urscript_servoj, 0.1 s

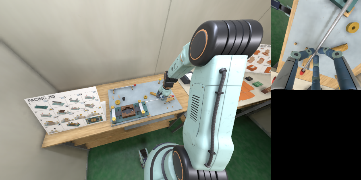R joints 17 28 119 4 27 -19, 395 -128 84, 0 -1 -100, 100 -2 0, 12, tips 0 -13 148, 13 7 146, -13 8 146. Torso joints 290. Base. Camera 44 192 734, 59 -15 -79, -24 -97 0
servoj([0.2958, 0.4823, 2.0706, 0.0617, 0.4674, -0.3238])
rq_move(233)
set_thumb([0.000, -0.013, 0.148])
set_index([0.013, 0.007, 0.146])
set_middle([-0.013, 0.008, 0.146])
set_torso([0.290])
set_base([0.000, 0.000, 0.0000])

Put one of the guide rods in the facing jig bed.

servoj([0.2932, 0.4871, 2.0703, 0.0613, 0.4630, -0.3122])
rq_move(255)
set_thumb([0.000, -0.009, 0.146])
set_index([0.013, 0.005, 0.146])
set_middle([-0.012, 0.005, 0.146])
set_base([0.000, 0.000, -0.0001])
